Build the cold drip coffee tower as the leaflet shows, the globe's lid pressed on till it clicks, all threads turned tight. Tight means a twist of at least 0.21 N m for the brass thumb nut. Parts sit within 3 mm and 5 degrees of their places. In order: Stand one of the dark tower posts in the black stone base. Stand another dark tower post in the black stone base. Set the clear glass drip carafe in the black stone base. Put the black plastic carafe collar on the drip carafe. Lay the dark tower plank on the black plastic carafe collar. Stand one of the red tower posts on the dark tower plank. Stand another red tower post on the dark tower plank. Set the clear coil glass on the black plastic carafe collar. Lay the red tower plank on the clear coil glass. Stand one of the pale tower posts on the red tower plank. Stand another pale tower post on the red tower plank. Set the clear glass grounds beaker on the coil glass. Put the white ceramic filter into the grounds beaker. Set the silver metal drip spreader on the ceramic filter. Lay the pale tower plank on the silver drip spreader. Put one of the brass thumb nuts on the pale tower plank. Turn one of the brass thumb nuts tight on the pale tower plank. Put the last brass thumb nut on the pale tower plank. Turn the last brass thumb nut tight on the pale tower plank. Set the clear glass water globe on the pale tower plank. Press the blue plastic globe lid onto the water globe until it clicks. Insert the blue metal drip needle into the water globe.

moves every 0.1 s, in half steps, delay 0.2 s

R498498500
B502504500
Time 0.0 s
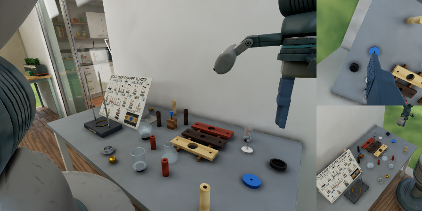C520 R568548330500600501415499552090e501423297

B508516500
B516530500
R492496504 B523542499
B526547499
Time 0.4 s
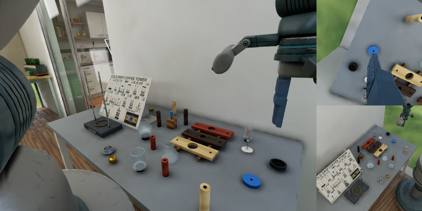C520 R567548333499600501415499552090e500423300

B525547499
B521539500
B514527500
hold
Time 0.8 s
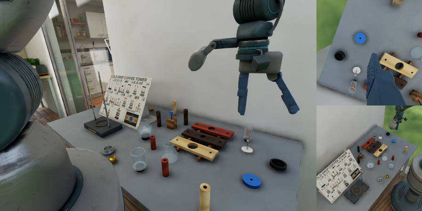C520 R555548352500600500415499552090e490423317

hold
hold
hold
hold
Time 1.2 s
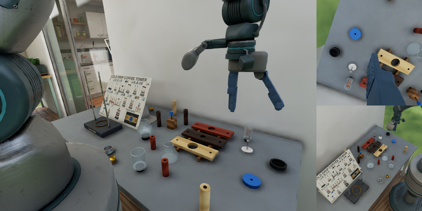C520 R553548356500600501415499553090e485423324

hold
hold
hold
R498502500
R498514500e502518502
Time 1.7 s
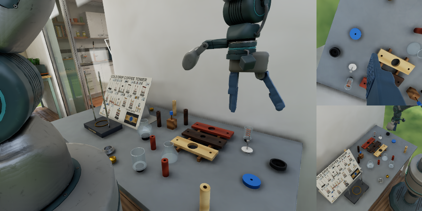C520 R553548356500600501415499552090e486423324

R496530500e502536502
R496546498e504548502
R498550498e506550504
R498548498e506548504
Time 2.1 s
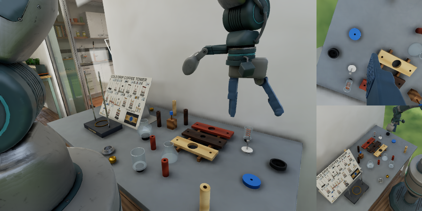C520 R553553356499600501415499552090e486427324

R498544500e504546502
R496540500e502544502
R496538500e502544502
R498536498e500542500
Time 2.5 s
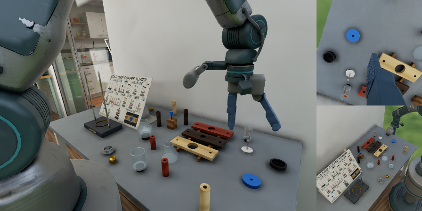C520 R553563356499600501415499553090e487436324

R498532498e500542500
R498522500e496536498
hold
hold
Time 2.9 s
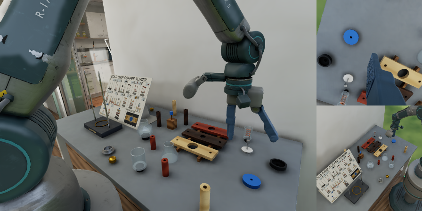C520 R553571356499600501415499552090e486445324

hold
hold
hold
R493500516502496500500
R488502537506492500492
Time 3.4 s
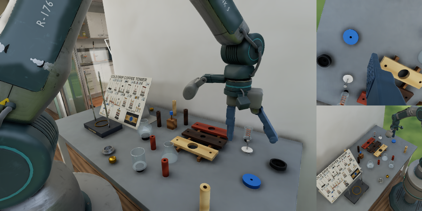C520 R553571357500600501415499552090e486447324

R481504567512486501500
R477506587516482501487
R473508604518480501500
R472508610520478501494
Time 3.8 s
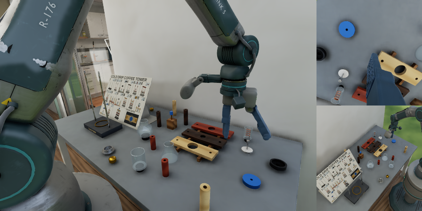C520 R551572364499600505412497548086e486448326

R470506612522478499500
R472506612522476499494
R470506612522478497500
R472508614524478497494
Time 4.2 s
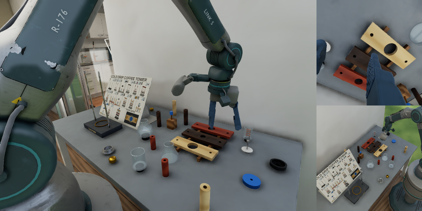C520 R546574386497598517406491533071e486450333

R470506614524478497500
R472506612524478495494
R472506612524478495500
R472506612522478495494
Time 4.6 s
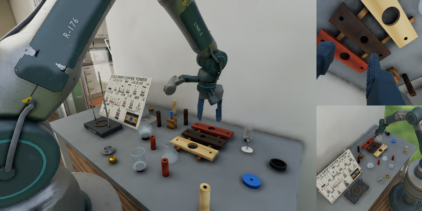C520 R540576409495595531402490516059e487454341

R472506614522478493500
R470504612524480493495
R471504606524482493500
R475504597522484493500
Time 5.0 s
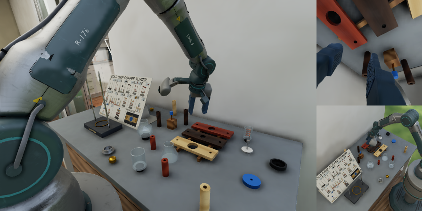C520 R535578433493590544400492499047e487460351

R482502575516486493500
R489500549512492495500
R493498522508496498500
R496498508504498498497
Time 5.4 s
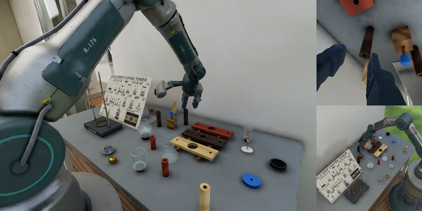C520 R530579452491584554401498487042e487466359

hold
hold
hold
hold
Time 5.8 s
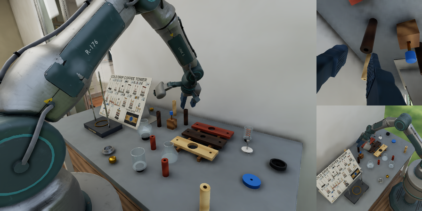C520 R529579456491582556401500485039e487467360

hold
R500496498
R498494496
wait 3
R494510500
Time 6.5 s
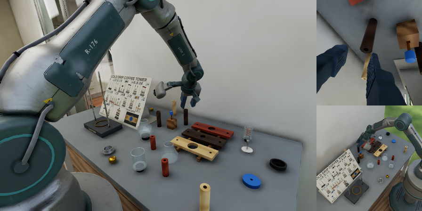C520 R529579455491582557401500485039e487467360

R490522503
R490536503
R496542500
R498542498
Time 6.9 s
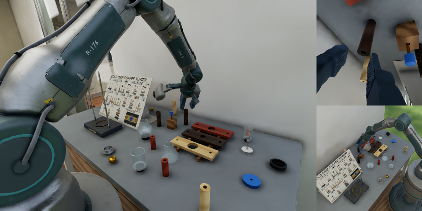C520 R528582456491582557401500485039e487468361

R500534498
R500524498
R502516500
R500508498
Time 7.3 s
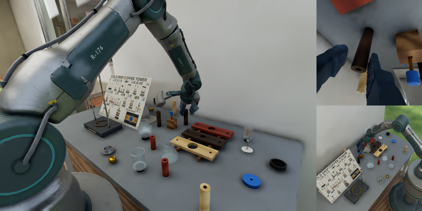C520 R528591456491582557401500485039e489472364

R500502498
hold
R498496500500500500477
hold
R498498498
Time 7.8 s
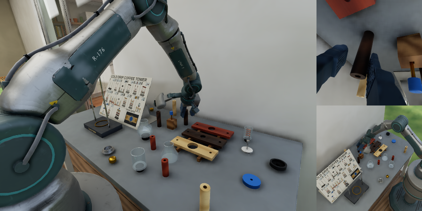C520 R528592456492582557401500485039e490474365

hold
hold
hold
R498498498500500500493
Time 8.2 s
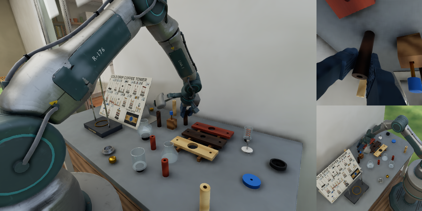C520 R528592456491582557401500485021e490474365

hold
R498496500
R498486500
R498472498
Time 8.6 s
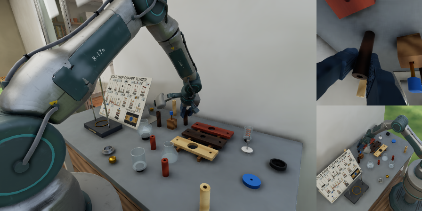C520 R528592456492582557401500485021e490474365

R498458498
R500450498
R500454500
R500466498
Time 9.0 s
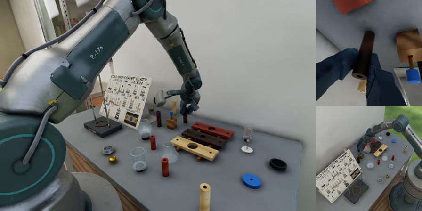C520 R528588456491582557401500485021e489471363

R498482500
hold
hold
hold
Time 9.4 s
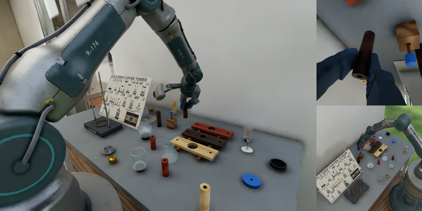C520 R528581456491582556401500485021e487468361

R498478498
R496456498
R490426499500502500500
R482406501
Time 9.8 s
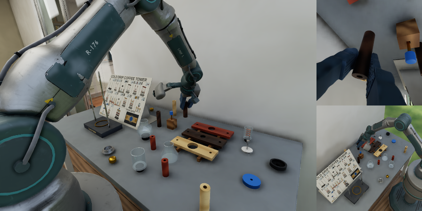C520 R528579456491582557401500485021e487467361

R468394504500502500500
R454396506500502500500
R438406509500504500500
R427414512500506500500
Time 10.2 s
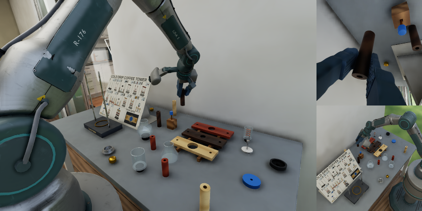C520 R523560456492582557401500486021e480459355

R415426512500506500500
R407436513500506500500
R401448513500506500500
R399452515500506500500
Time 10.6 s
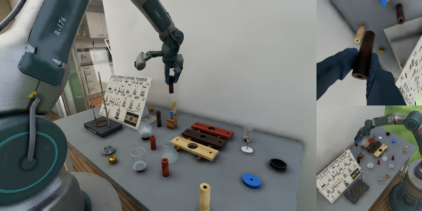C520 R508544459495582557400500490021e468450349

R397454515500508500500
R397454515500508500500
R397454513500506502500
R397454513500506502500
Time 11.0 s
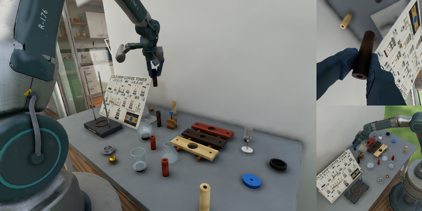C520 R487534462498583556400501496021e457444344

R397454515500508502500
R397456515500508500500
R397456513500506500500
R397454513502506502500
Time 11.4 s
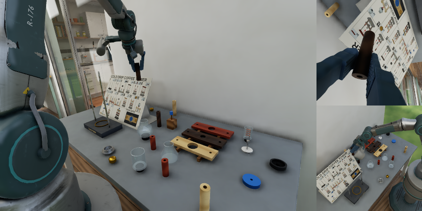C520 R465525466501583556400500502021e447441341

R397454513502508502500
R399456513500508502500
R399454515500506500500
R399454515502506500500
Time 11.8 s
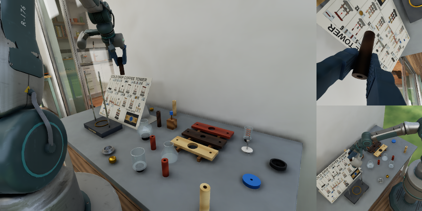C520 R444517469505583556400501507021e440440340

R397454513502508502500
R399456513502508502500
R399458513502506500500
R401464513502506500500
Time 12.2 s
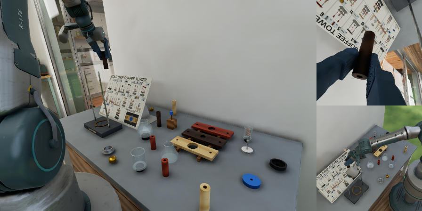C520 R422508472508583556401500513021e433441342

R405472513502506502500
R415486512502506502500
R438502507
R466514502500502500500
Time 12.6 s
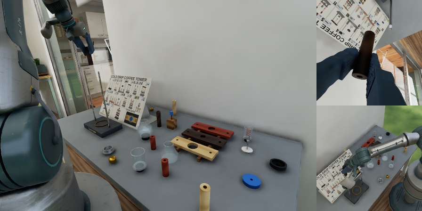C520 R402502476511582556402500518021e424445348

R488512499
hold
hold
hold
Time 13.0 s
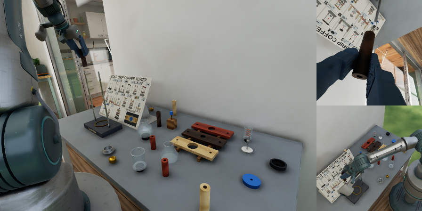C520 R395504477511583555402500520021e420447351

hold
hold
R504496494
hold
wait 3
